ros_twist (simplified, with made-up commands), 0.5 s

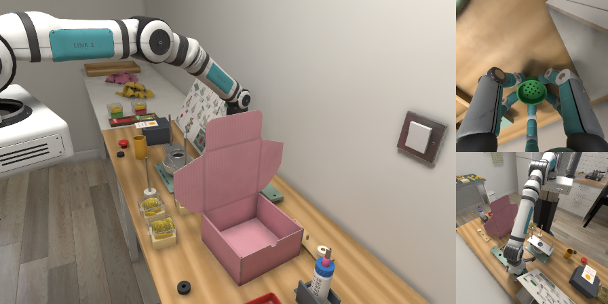R 759 45 19, 0 0 -100, 95 -31 0, 49, tips 0 -33 146, 30 -10 146, 19 26 146, -19 26 146, -31 -10 146. Base. Camera 1 -688 606, 62 63 -46, 72 -69 3

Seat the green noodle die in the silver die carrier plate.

twist: {linear: {x: -0.085, y: 0.033, z: 0.163}, angular: {x: 0.00, y: 0.00, z: 0.02}}
gripper: {position: 0.034}
thumb: {thumb_x: 0.000, thumb_y: 0.000, thumb_z: 0.000}
index: {index_x: 0.000, index_y: 0.000, index_z: 0.000}
middle: {middle_x: 0.000, middle_y: 0.000, middle_z: 0.000}
ring: {ring_x: -0.001, ring_y: 0.002, ring_z: 0.001}
little: {little_x: 0.000, little_y: 0.000, little_z: 0.000}
cmd_vel: {linear: {x: 0.000, y: 0.000}, angular: {z: 0.000}}
